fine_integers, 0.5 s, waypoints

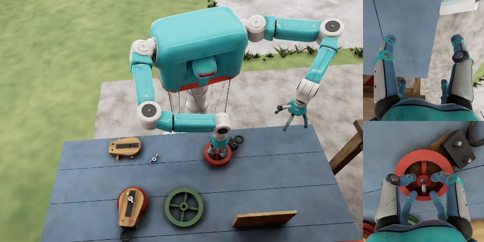R 446 -43 884, -1 0 -100, 96 29 0, 43, tips 0 -29 123, 28 0 123, 0 28 123, -28 0 123. L 416 340 928, -1 -1 -100, -79 -61 1, 126, tips 0 72 123, 72 0 123, 0 -72 123, -72 0 123. Base. Camera 975 -325 1944, -57 13 -81, 28 96 -4
44639,-4292,88430,-18639,-25203,0,4346,0,-2856,12261,2841,0,12278,0,2830,12282,-2825,0,12283,41635,33954,92757,28108,-13825,-71,12610,0,7244,12343,7222,0,12340,0,-7222,12340,-7230,0,12338,0,0,0

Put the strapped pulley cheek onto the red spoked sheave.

44595,-4988,91830,-18272,-25464,1,4342,0,-2880,12277,2883,0,12287,0,2907,12304,-2906,0,12305,41641,33958,92769,28113,-13824,-64,12610,0,7245,12341,7213,0,12346,0,-7213,12347,-7239,0,12332,2,0,0
